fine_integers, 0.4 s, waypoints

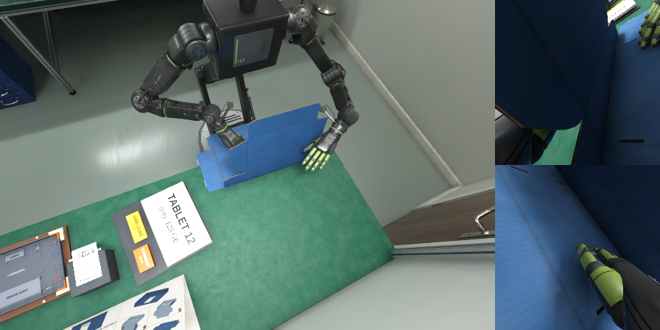R 334 -154 778, 8 5 -100, 86 50 10, 30, tips 55 104 74, 27 143 98, 4 155 100, -18 145 98, -39 123 85. L 526 137 852, 13 -23 -96, -45 85 -26, 28, tips 55 -104 74, 27 -142 99, 4 -153 102, -18 -145 97, -40 -123 85. Base. Camera 759 -394 1740, -31 25 -92, 41 91 10
33390,-15408,77771,15400,26796,1282,3023,5506,10365,7417,2672,14262,9758,420,15513,9970,-1772,14463,9795,-3948,12322,8493,52614,13746,85157,-7297,29560,-3939,2831,5489,-10444,7415,2658,-14216,9885,414,-15335,10209,-1795,-14517,9717,-4024,-12304,8497,0,0,0

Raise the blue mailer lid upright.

32664,-15807,76250,15616,27325,99,1496,5485,10382,7424,2774,14009,10064,523,13481,11796,-1672,14123,10101,-3980,12317,8541,47351,14529,82892,-7229,27964,-3095,3011,5710,-10337,7415,2658,-14518,9583,418,-15293,10246,-1757,-14430,9771,-4030,-12301,8500,0,4,2
